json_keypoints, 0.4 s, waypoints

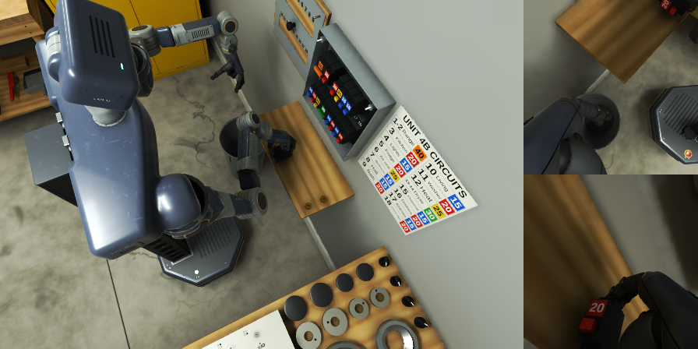R 497 11 900, 1 -42 -91, 100 -1 1, 68, tips 14 3 124, 25 86 126, 7 86 125, -10 43 56, -22 41 51. L 402 356 999, -66 -8 -74, -71 38 59, 96, tips 15 12 123, 23 -104 125, 6 -106 125, -10 -40 66, -22 -39 59. Base. Camera 141 -443 1989, 20 34 -92, 90 -44 3
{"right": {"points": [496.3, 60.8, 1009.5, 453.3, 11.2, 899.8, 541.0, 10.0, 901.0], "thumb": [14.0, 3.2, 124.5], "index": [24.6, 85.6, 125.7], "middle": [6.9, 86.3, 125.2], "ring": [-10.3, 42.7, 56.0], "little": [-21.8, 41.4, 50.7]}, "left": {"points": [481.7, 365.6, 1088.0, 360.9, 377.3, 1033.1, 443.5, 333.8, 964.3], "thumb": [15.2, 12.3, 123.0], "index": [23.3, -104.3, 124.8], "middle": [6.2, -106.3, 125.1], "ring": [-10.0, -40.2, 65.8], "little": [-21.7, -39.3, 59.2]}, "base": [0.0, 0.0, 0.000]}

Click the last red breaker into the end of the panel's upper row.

{"right": {"points": [497.5, 25.2, 1028.0, 463.8, 10.1, 908.2, 536.3, 6.2, 910.3], "thumb": [22.5, 73.7, 94.5], "index": [21.0, 47.6, 116.6], "middle": [5.3, 49.9, 113.1], "ring": [-10.5, 43.0, 56.0], "little": [-21.4, 41.5, 50.7]}, "left": {"points": [481.6, 365.7, 1088.1, 360.8, 377.4, 1033.2, 443.4, 333.9, 964.5], "thumb": [15.3, 12.4, 122.7], "index": [23.4, -106.3, 124.5], "middle": [6.1, -106.8, 124.9], "ring": [-10.0, -40.2, 65.9], "little": [-21.4, -39.3, 59.3]}, "base": [-0.1, 0.0, 0.000]}
